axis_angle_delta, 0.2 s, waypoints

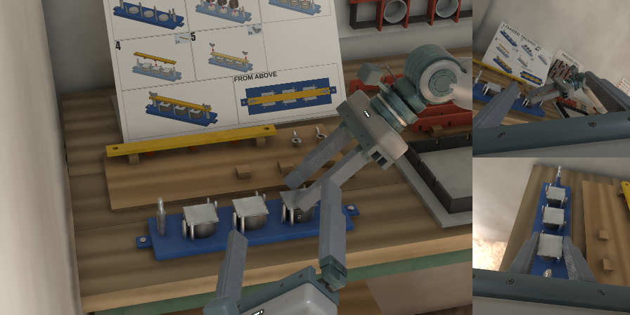R 609 15 55, 30 69 -66, 92 -40 0, 45. L 436 193 190, 72 -67 14, -58 -50 64, 128. Base. Camera -111 658 740, 68 -49 -54, -60 -80 -1

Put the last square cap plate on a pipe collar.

right position: 0.0 0.0 -0.1; rotation: -0.99 0.06 0.12 0.1; gripper: 5.2
left position: 0.0 0.0 0.0; rotation: 0.88 -0.40 -0.25 0.4
base: -0.1 0.0 0.0
